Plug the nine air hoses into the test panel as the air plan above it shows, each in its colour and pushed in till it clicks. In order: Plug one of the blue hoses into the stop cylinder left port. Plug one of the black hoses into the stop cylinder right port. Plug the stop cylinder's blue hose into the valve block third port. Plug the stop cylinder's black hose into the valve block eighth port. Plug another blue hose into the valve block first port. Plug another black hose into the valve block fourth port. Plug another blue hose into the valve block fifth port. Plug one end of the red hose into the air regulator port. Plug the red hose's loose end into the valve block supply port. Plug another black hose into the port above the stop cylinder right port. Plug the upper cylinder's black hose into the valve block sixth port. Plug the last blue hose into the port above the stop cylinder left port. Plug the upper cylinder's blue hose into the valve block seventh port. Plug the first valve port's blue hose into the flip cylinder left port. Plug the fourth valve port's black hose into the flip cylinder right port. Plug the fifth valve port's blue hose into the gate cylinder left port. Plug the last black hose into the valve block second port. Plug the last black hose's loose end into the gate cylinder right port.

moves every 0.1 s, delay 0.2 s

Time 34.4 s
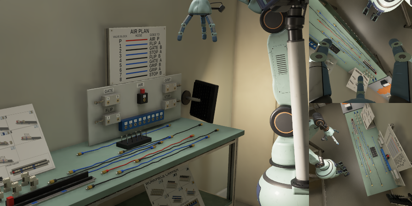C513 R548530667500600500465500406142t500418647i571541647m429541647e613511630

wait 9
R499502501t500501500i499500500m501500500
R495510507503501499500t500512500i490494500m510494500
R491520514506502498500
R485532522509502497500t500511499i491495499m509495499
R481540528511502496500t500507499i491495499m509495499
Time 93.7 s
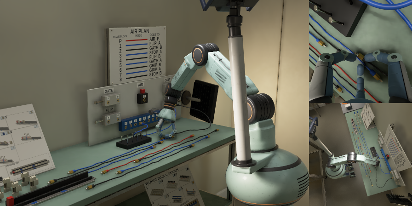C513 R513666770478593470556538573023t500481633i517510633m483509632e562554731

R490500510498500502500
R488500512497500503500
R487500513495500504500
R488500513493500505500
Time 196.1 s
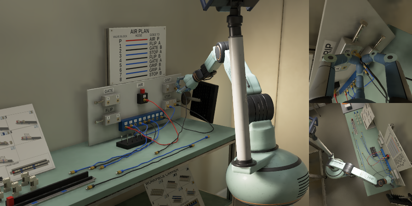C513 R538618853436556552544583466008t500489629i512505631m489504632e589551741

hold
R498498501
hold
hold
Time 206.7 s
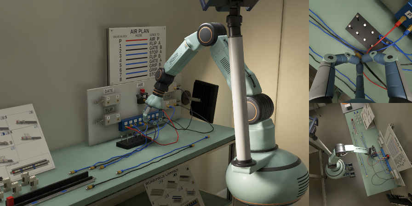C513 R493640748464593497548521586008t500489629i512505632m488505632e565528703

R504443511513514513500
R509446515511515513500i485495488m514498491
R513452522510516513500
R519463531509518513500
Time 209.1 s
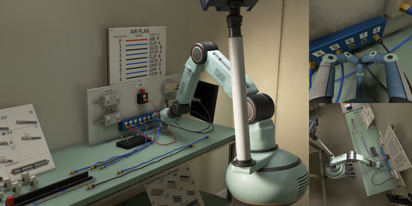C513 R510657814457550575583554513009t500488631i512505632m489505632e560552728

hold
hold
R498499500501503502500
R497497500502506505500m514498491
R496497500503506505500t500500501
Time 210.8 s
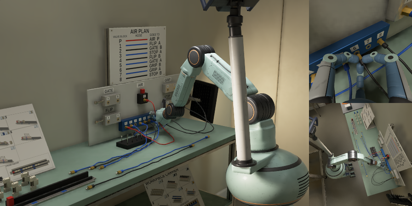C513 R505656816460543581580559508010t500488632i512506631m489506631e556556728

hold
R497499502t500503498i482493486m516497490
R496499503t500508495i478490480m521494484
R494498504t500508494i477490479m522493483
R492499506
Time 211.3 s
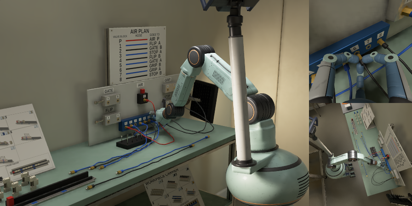C513 R505656816460543581580559508010t500488632i512506631m489506631e556556728

R490499508i478490481
R488500510t500506498
R487499511t500509494i481488485m519489484
R487500511
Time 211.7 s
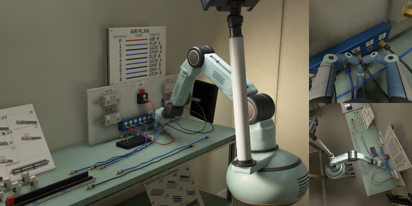C513 R503655817460544581580559508008t500490629i511508630m489506631e556556728

R490501510t500507496i479485483m521487482
R495501505
R500501501
R500501501
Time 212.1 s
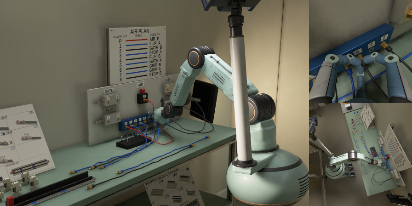C513 R502655818459543581580560509006t500494626i511509631m489507631e556557728

R499500501
Rt500509495i478487481m522488481
hold
hold
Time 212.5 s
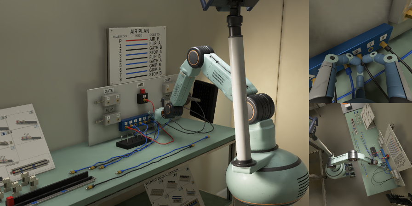C513 R503655818459543581580559509006t500493628i511506632m489505632e556556728

R499500500500500500500
hold
hold
hold
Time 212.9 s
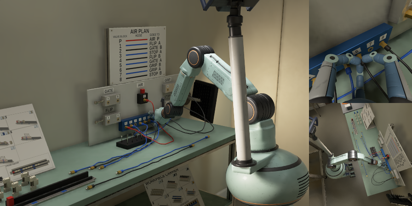C513 R503655818460543581580559508006t500492628i511506633m489505633e556556728

R500500500
hold
hold
hold
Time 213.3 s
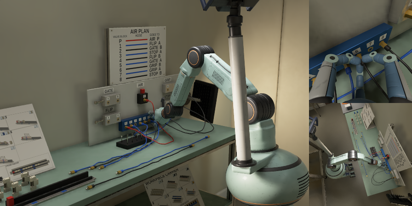C513 R503655818460543581580559508006t500492629i511506633m489504633e556556728

Ri479489481m521490481
R499500501t500505497i489494492m511495492
R498500501t500499500i499500500m501500500
Rt500497500i502501500m498501500
R498501502t500495500i503502500m496503500
Rt500490502i506504499m494505499
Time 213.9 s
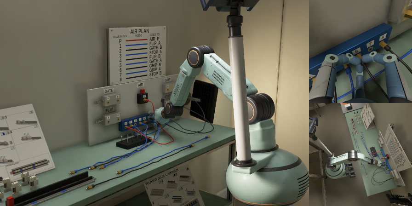C513 R503655818460543581580559508006t500492629i511506633m489504633e556556728

Rt500487505i506504499m494506499
R498499501t500485506i503503499m497503499
Rt500485507i500501500m500501500
Rt500485507
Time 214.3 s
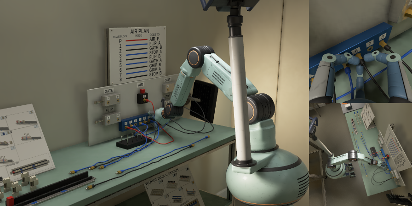C513 R503655818459543581580560508017t500488627i517509633m483509633e556556728

Rt500485507
R497496499498504501500t500485507
R499491493495509504500t500485507
R506483485492516509500t500487506
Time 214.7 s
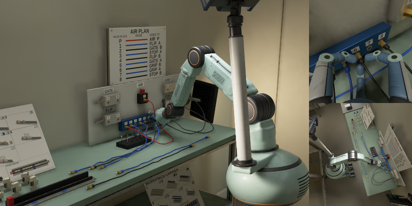C513 R504655817459543580580560509022t500483629i517510633m483510633e556556728

R517476477489522512500t500492504
R531474471488526514500t500507499
R540473469488528515500t500511496
R545478468488529514500t500511496
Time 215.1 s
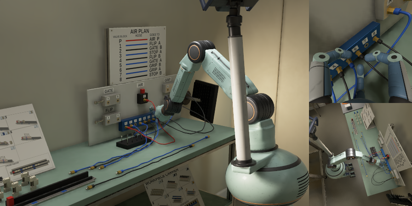C513 R508649811470547583571569486031t500468637i517510633m483510633e557548721

R548486468487529513500
R549494468488529513500
R549498468488530513500
R548502469489530512500
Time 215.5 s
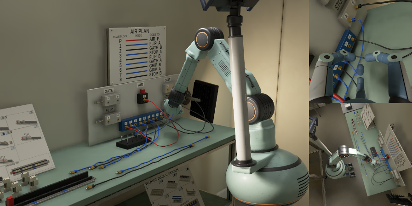C513 R527640797492557582542576450024t500480633i517510633m483510633e564533710

R547506470489530511500
R545512472489531511500
R542517474489531510500
R539523478490531509500
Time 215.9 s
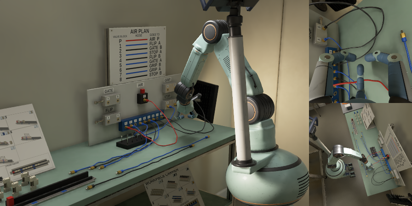C513 R548641784513570570501571429023t500481633i517510633m483510633e571525703

R535528482491531508500
R527527490492525505500
R516521499495516503500
R507512503498508501500
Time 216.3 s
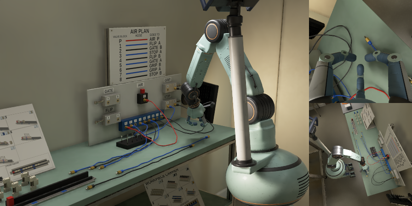C513 R565651773529582550458558430023t500481633i517510633m483510633e573526705

R502504501499503500500
R501501500
hold
R500500500
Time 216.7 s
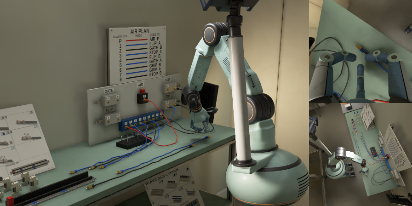C513 R569657773534585541446553435023t500481633i517510633m483510633e571529710

hold
hold
R500499500
hold
hold
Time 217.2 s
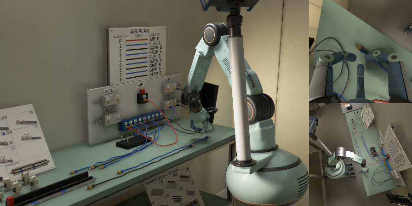C513 R569657773534585541446553434023t500481633i517510633m483510633e571529710

R501502500
R504509504
R507517508500501500500
R509523511
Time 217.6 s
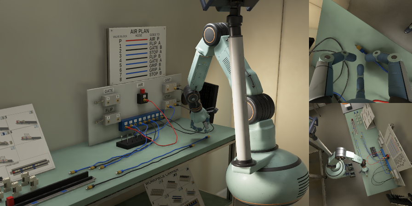C513 R570657773534585541446553434023t500481633i517510633m483510633e572529710

R509525511
R507520507
R503513503t500504500i496497500m504498500
R501506501
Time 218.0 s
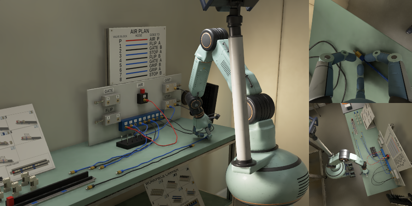C513 R573667778534585540446553435023t500481633i517510633m483510633e570535718

R500504501t500504500i496498501m504499501
R501504501t500499500i495499500m504499500
R500505501t500499500i495499500m504499500
R500505501i495499500m501501500
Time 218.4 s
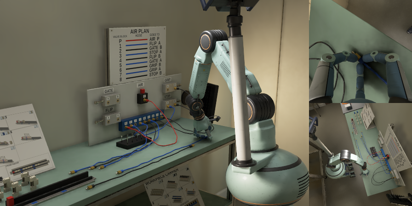C513 R574669778534585541446553435015t500484632i513506633m486507632e569538720

Rt500502499i497501498m503501498
R501500501t500504498i496500497m505500497
R500495500m505500498
R498487498
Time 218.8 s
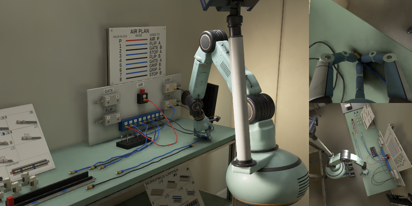C513 R574669778534585541446553435013t500483632i511504632m487505632e569538720

R496480496i495499497m506498497
R496480495t500501500i494498496
R497484496t500502500i493498496m507498496
R498491498t500502499i492498495
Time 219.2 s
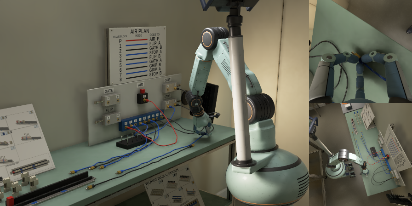C513 R573663777534585541446553435011t500486630i512505632m488505632e570534717

Rt500502499i491497494m508497495
Rt500502499
Rt500503499i490497493m510496494
Ri490497493m510496493
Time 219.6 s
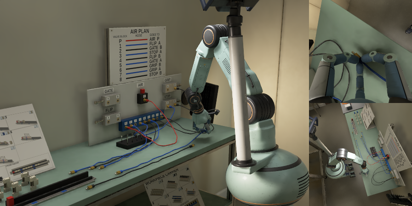C513 R572660776534585541446553435009t500488629i512504632m488505632e571531714

Rt500503498i489496492m511496492
Rt500504498i488496492
R501500501i488495491m512495491
hold
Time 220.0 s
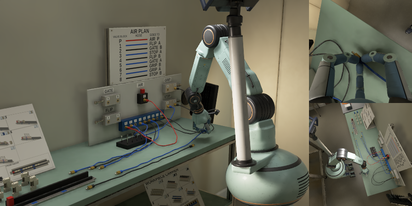C513 R572660776534585541446553435009t500488630i512504632m488505632e571531714

R500501500
hold
hold
hold
